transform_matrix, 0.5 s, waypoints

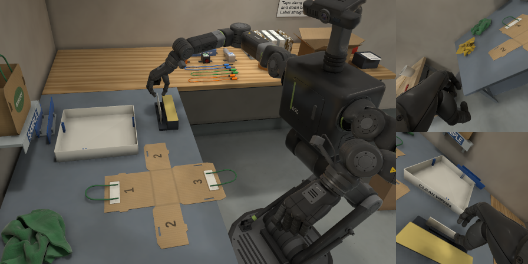R 454 -494 122, 0 0 -100, 98 -19 0, 23, tips 15 28 124, 24 66 125, 6 66 125, -10 40 66, -21 39 60. L 381 357 203, 0 0 -100, -100 0 0, 18, tips 17 -24 107, 17 -70 107, 6 -44 75, -10 -40 66, -22 -39 60. Base. Camera 790 703 799, -33 -74 -58, -93 37 5
right matrix: 0.188 0.982 0.004 0.454 0.982 -0.188 -0.001 -0.494 0.000 0.004 -1.000 0.122; gripper: 0.023; thumb: 0.015 0.028 0.124; index: 0.024 0.066 0.125; middle: 0.006 0.066 0.125; ring: -0.010 0.040 0.066; little: -0.021 0.039 0.060
left matrix: 0.004 -1.000 0.003 0.381 -1.000 -0.004 -0.003 0.357 0.003 -0.003 -1.000 0.203; gripper: 0.018; thumb: 0.017 -0.024 0.107; index: 0.017 -0.070 0.107; middle: 0.006 -0.044 0.075; ring: -0.010 -0.040 0.066; little: -0.022 -0.039 0.060
base: 0.000 0.000 0.000

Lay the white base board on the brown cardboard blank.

right matrix: 0.188 0.982 0.003 0.455 0.982 -0.188 -0.001 -0.492 0.000 0.003 -1.000 0.084; gripper: 0.011; thumb: 0.015 0.033 0.123; index: 0.024 0.061 0.125; middle: 0.006 0.062 0.125; ring: -0.010 0.040 0.065; little: -0.021 0.039 0.059
left matrix: 0.004 -1.000 0.004 0.381 -1.000 -0.004 -0.003 0.357 0.003 -0.004 -1.000 0.203; middle: 0.006 -0.044 0.074; ring: -0.010 -0.040 0.067; little: -0.021 -0.039 0.060
